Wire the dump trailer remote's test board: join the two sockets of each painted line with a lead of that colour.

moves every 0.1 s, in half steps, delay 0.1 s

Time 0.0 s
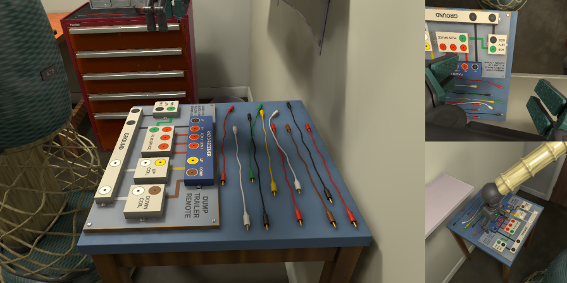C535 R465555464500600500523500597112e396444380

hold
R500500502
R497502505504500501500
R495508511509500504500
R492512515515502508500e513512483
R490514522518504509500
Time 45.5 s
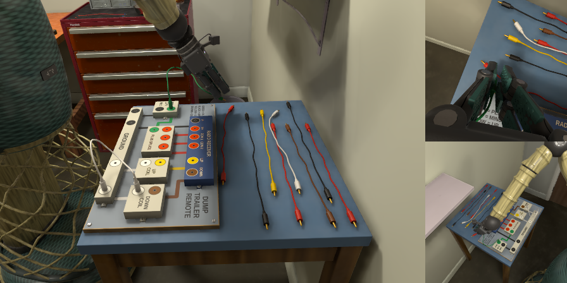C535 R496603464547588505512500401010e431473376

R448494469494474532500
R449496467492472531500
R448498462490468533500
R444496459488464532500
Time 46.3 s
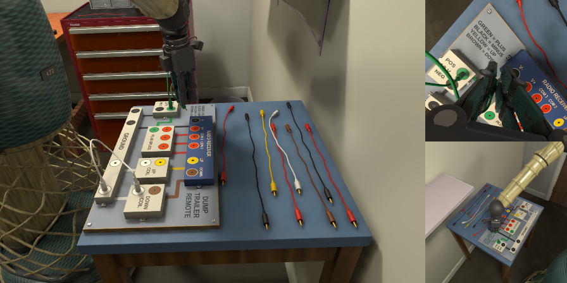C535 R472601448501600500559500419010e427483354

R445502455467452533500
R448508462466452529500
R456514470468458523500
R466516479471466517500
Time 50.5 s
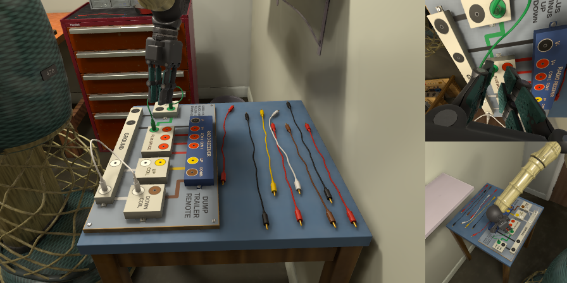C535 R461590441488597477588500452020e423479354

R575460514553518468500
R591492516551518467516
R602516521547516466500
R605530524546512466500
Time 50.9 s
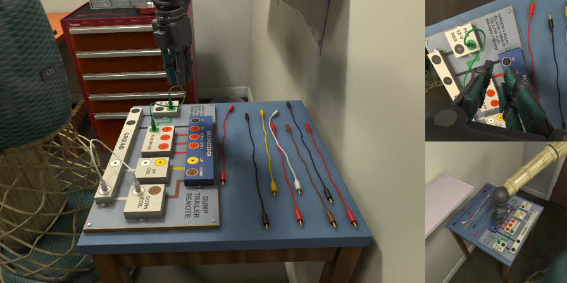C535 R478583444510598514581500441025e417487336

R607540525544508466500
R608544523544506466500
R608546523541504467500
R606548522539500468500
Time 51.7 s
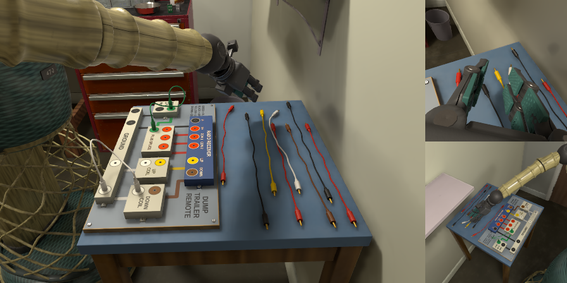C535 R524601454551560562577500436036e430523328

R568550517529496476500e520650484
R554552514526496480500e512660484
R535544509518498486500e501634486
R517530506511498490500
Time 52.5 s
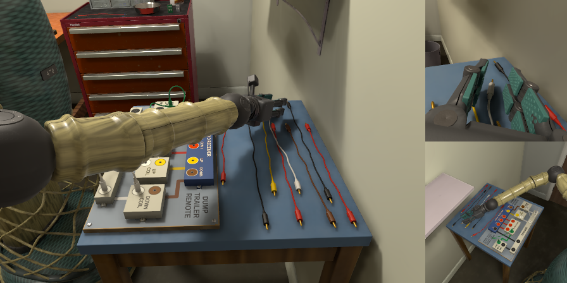C535 R539613457557534574579500439036e432558325

hold
hold
R500502502500498500485
R501506504
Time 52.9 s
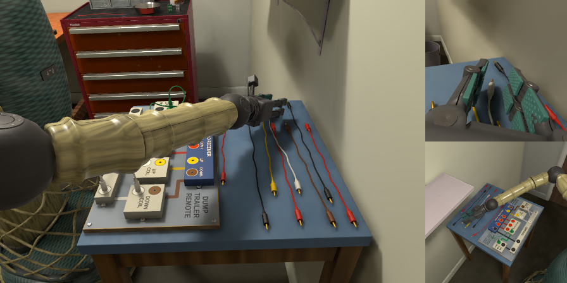C535 R539613457557534574579500439036e433557326

R502508507
R502512507
R501510502
R500510500
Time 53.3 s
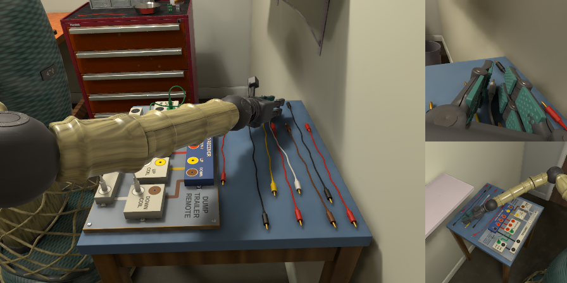C535 R539615458557534575580500440021e434559327

R500510500
R500512500
R500512502
R500500500
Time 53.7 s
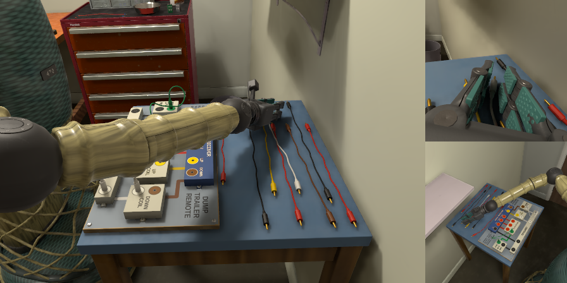C535 R539617458557534575580500440021e433561327

hold
hold
R500500502
hold
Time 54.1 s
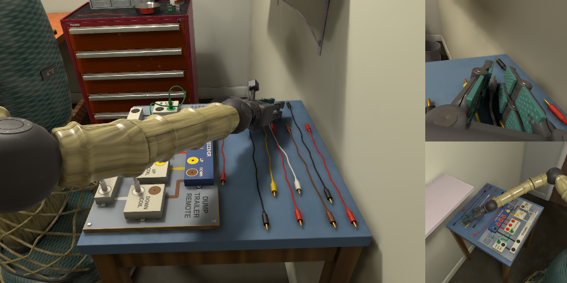C535 R539617458557534575580500440021e433560327

hold
R500500500500498500479
hold
R500500502500500500500
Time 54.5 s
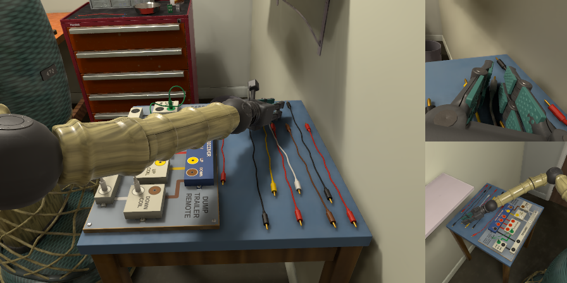C535 R540617458556534575580500440011e434559327

hold
hold
hold
hold
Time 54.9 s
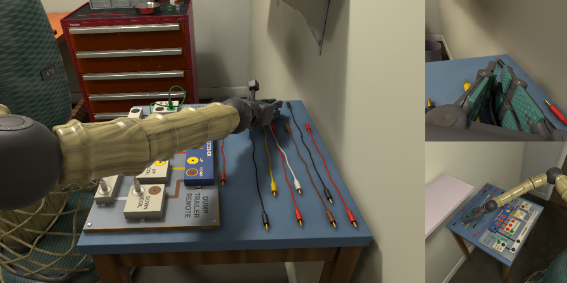C535 R539617458556534575580500440010e434560327

hold
R491482496495504505500
R476466488485508511500
R453456474477512519500e483390485
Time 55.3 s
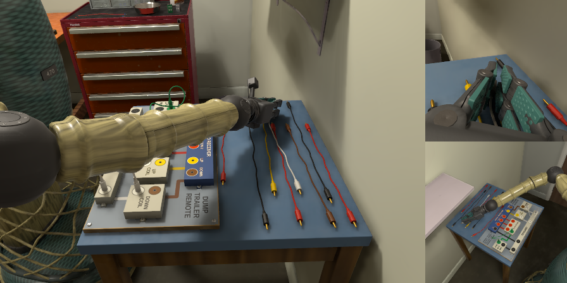C535 R537613457557540572578500438010e433553326

R433454463471512524500e473378483
R417460451469512527500e465364485
R411466443468512529500e459358492
R409474442470510530500e456372495
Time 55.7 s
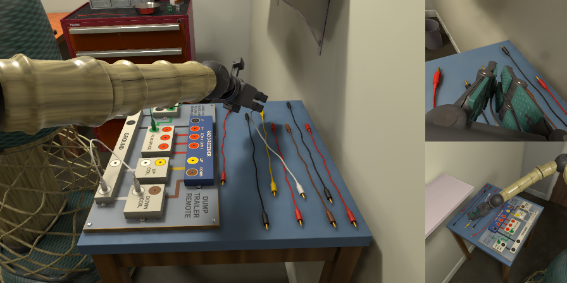C535 R521605447554563555572500430010e425528321

R410476440470508530500e452390494
R411476437471506532500e452408494
R411476437471506534500e452424492
R411474437469504534500e454436493
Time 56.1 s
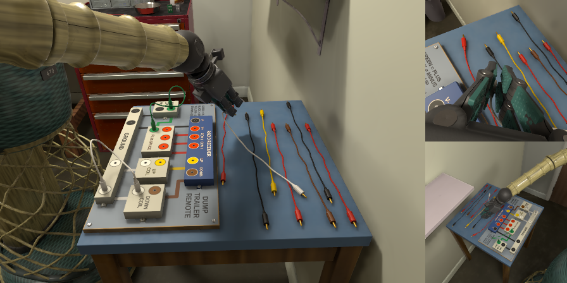C535 R501600433541583538568500426010e414509319

R409472434467502535500
R410472432466498537500
R410474432466498537500
R412478433466496539500
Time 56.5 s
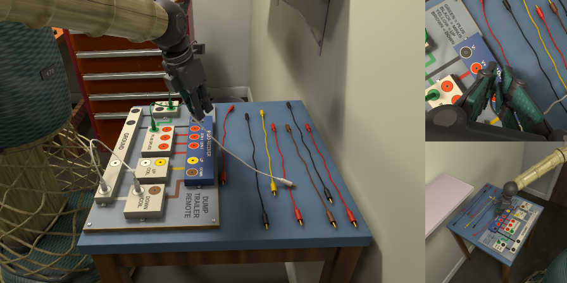C535 R482594419518597516568500426010e404498318

R412482433464494538500
R413500435461490540500
R418520438459488539500
R439540454465488534500
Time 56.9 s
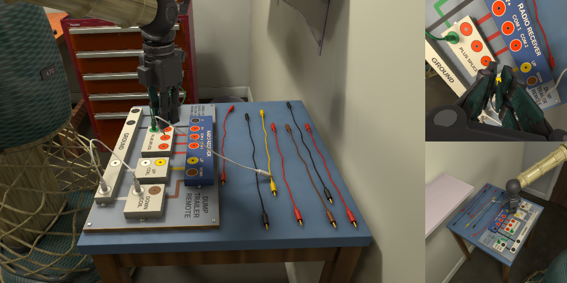C535 R463594404490599490572500431010e403490321

R462552470473488526500
R479548485482492516500e544512530
R491534494489494510500
R497518497
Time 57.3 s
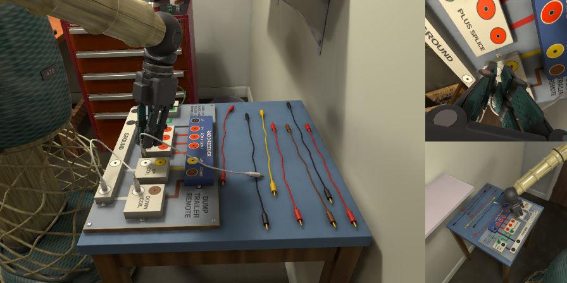C535 R457604400478594475577501436010e411492327

R500506500
hold
R500500502498500500500
hold
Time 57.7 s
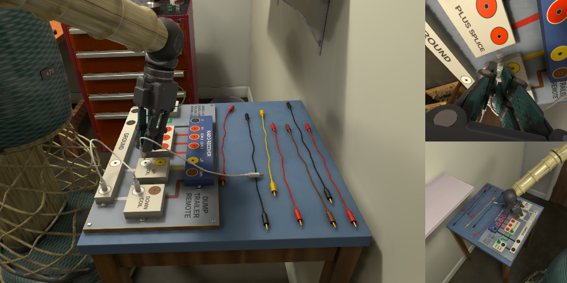C535 R457604400478594474577500436010e412492327

hold
hold
hold
hold
R500504500
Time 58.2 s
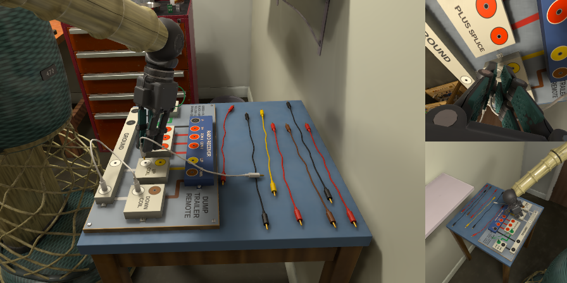C535 R457604400478594474577500436010e412492328

R502508500
R502510500
R500512502
R498512501
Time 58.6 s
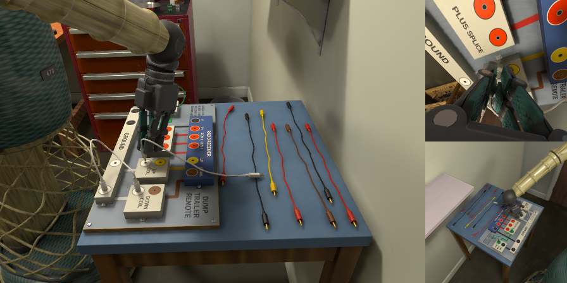C535 R458606400478594474577500436010e413493328

R500510500
R500510500
R500512502
R500514502
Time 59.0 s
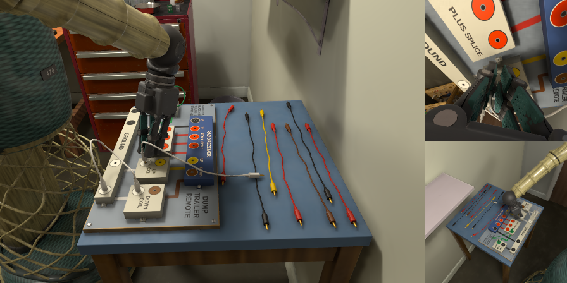C535 R457609400478594473577500436010e414494328

R500514502
R500514502
R500514502
R500518500
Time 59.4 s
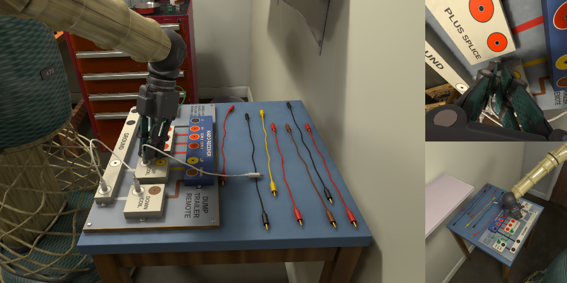C535 R457610400477593472577500436010e415494329

R502500500500500500500
R500500500502500499500
hold
hold
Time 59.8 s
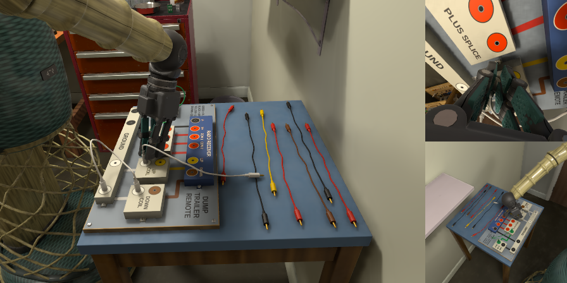C535 R458610400477593473577500436010e415494329

hold
hold
R500500502500500500510
R500500502502500499500
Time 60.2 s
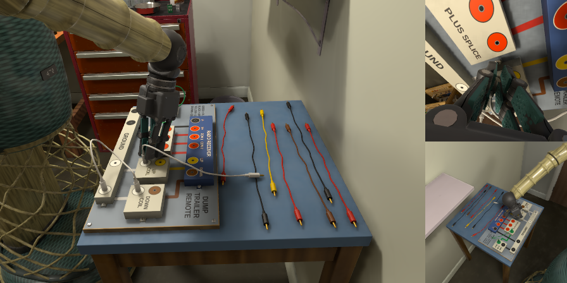C535 R457610400477594473577500436010e415494329

hold
hold
hold
R503488503500502500500
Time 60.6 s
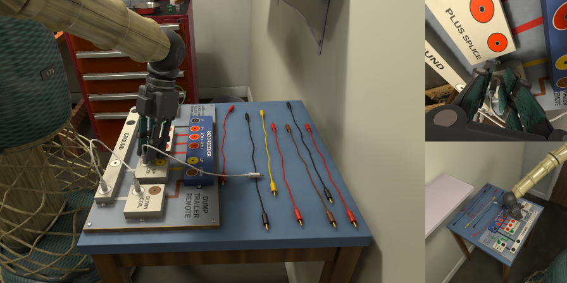C535 R457610400478594474577500436020e414494328

R508468508502504499500
R516440510508510492500
R524414512516518485500
R531406508522528479500
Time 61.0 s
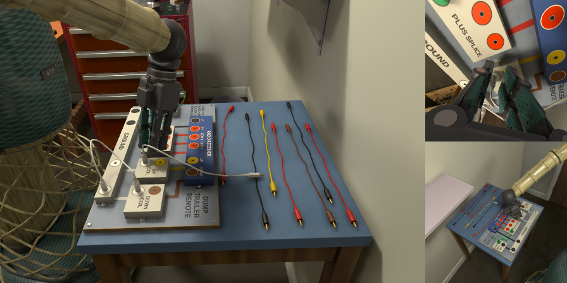C535 R460601402481596479573500432020e407490325

R539412501526534471500
R549434496530538464500
R556458491529538458516
R565486487526536455500e445530447
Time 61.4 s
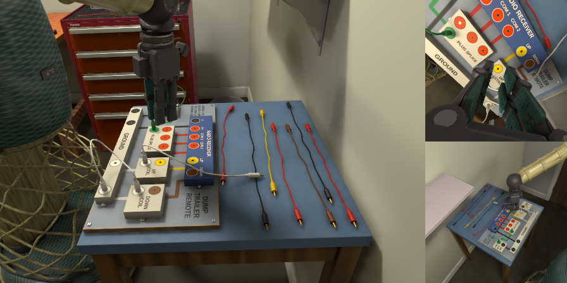C535 R469584402501600501553500415021e391489314

R572512485524532454500e464536456
R577534482520528453500e479536468
R579546480515526454500e497536479
R577550480513522458500
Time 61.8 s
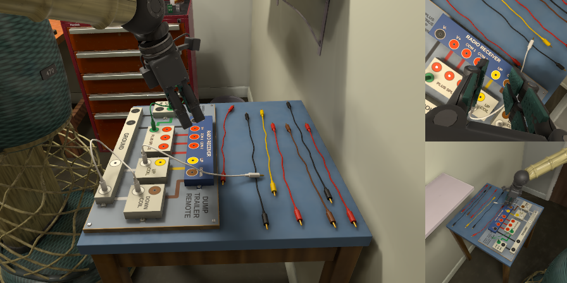C535 R485587398536593512532500405036e387497307

R575548481512518462500
R570546482509514463500
R564548481507512465500
R560550482506510467500
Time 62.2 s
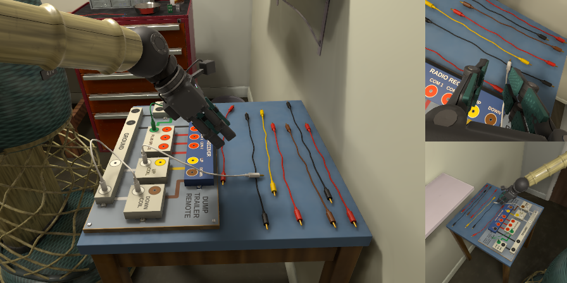C535 R501597393561578512519500402036e391508304

R558554481504508466500
R548552481504504468500
R533546483504500474500
R519536490503498480500
